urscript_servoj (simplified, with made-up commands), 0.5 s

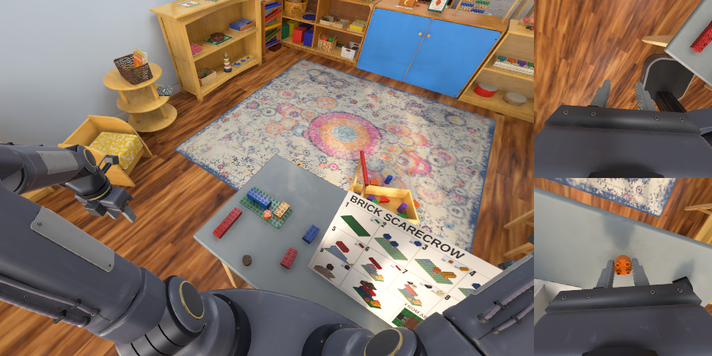R joints 39 49 -30 70 16 48 -61, 357 -642 32, 0 0 -100, -7 -100 0, 30. L joints 40 7 -8 110 -16 49 -38, 278 486 187, 0 0 -100, 1 -100 0, 45. Torso joints 500. Base. Camera 46 14 767, 61 13 -78, 20 -98 0
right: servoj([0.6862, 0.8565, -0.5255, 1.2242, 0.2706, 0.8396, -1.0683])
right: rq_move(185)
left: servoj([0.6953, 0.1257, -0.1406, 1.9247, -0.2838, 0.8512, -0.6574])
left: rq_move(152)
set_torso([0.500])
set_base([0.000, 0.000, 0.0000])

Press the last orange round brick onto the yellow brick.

right: servoj([0.4163, 0.7782, -0.5943, 1.4407, 0.2429, 0.7600, -0.9206])
right: rq_move(217)
left: servoj([0.6960, 0.1281, -0.1410, 1.9260, -0.2838, 0.8473, -0.6577])
set_torso([0.501])
set_base([0.000, 0.000, 0.0004])
